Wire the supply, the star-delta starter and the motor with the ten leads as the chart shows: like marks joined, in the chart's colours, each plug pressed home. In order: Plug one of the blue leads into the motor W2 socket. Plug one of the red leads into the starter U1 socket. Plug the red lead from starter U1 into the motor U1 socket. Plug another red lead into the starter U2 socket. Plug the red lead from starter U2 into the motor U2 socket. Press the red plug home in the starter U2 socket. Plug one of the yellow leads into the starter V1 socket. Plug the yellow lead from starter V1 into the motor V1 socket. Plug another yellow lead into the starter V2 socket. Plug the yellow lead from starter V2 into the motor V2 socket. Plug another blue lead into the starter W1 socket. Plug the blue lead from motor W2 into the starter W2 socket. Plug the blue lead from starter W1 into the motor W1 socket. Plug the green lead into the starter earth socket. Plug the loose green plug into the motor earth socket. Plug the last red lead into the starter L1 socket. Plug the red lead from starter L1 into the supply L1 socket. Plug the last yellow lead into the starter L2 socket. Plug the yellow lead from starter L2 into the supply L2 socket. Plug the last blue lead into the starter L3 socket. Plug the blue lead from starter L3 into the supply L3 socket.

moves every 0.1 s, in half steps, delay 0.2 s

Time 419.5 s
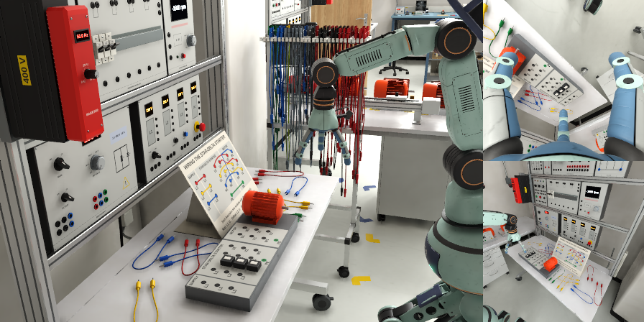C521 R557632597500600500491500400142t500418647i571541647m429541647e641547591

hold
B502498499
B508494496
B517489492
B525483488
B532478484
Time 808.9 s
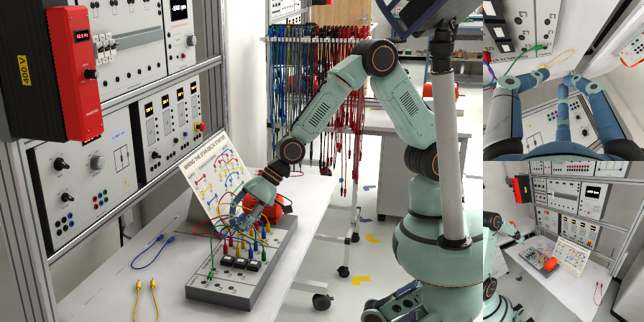C521 R493664552442576471458442430019t500467646i507504647m491505646e590560596

R462522501535436500500
R468526503534438500500
R472530504533438501500
R477532506534436500500
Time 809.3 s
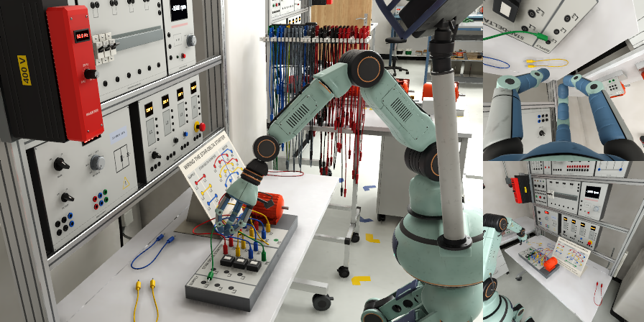C521 R484668552456584469499465406019t500467646i507504647m491505646e580567595

R482532505534438498500
R484534506532438497500
R486536504532436497500
R490538505531436495500
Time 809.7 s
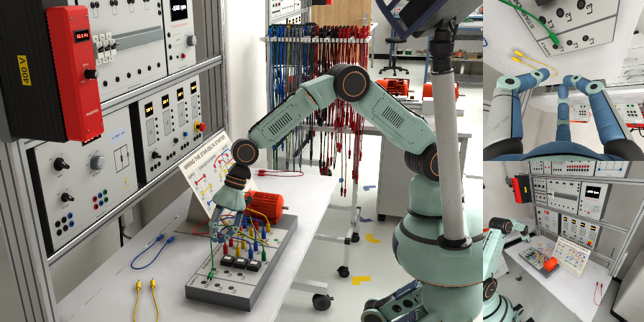C521 R479675553470592473544488411019t500467646i507504647m491505646e571577593

R490538505529436494500
R490538505528436492500
R490540505526436489500
R490540505522436488500
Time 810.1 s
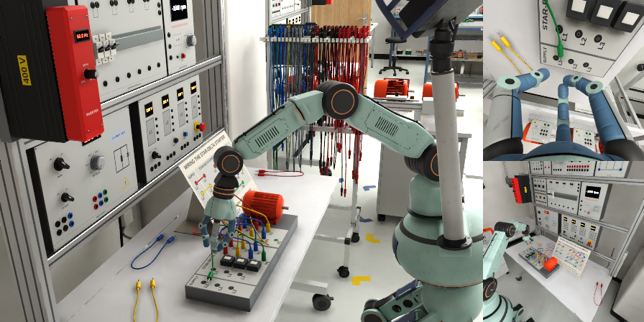C521 R477684555486598486585504447019t500467646i507504647m491505646e561592587

R493540504518438489500
R495536503513454491500
R498528501506476495500
R499518502
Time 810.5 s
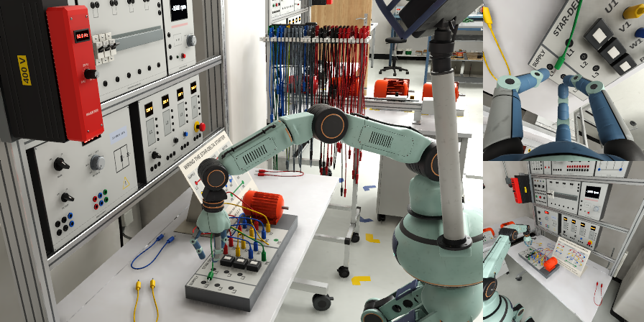C521 R475692556498600497599502488019t500467646i507504647m491505646e556604584

R499508502500498500500
hold
hold
R500520513
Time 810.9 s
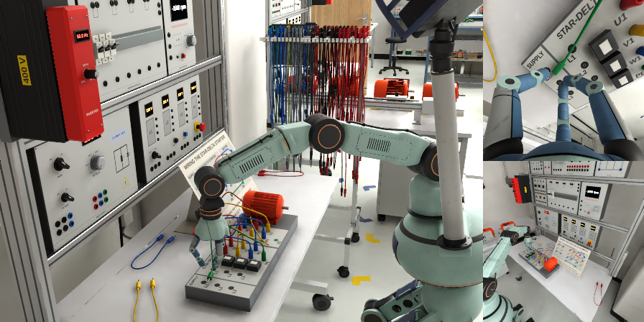C521 R475696557500600500600500499019t500467646i507504647m491505646e554609583

R501540525
R500546521
R500538508
R502530501
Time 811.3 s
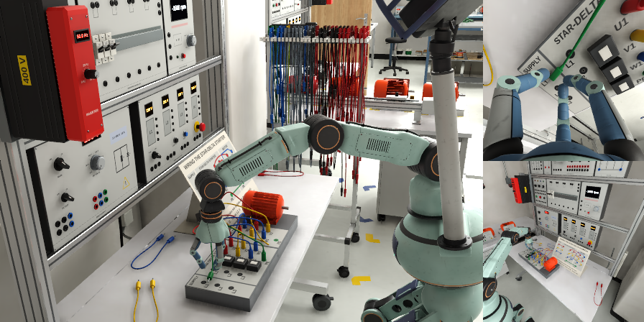C521 R475700559500600500600500499019t500467646i507504647m491505646e554610584

R501522498
R500512500
Rm501501501
Ri501501501
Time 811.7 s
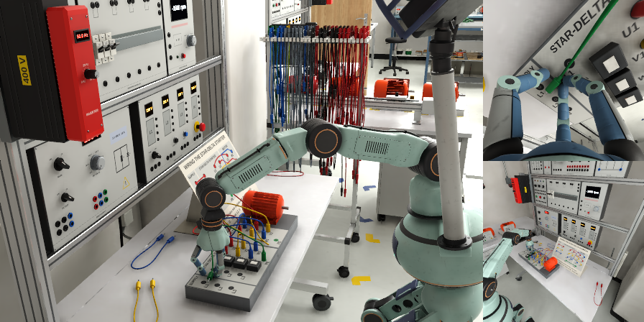C521 R475706560500600499600500499018t500467646i507504646m491505646e553613584

Ri501501502m501501502
Rt500505500i497498500m504498500
hold
Rm505497500
R500514500t500505500
Rm504498499
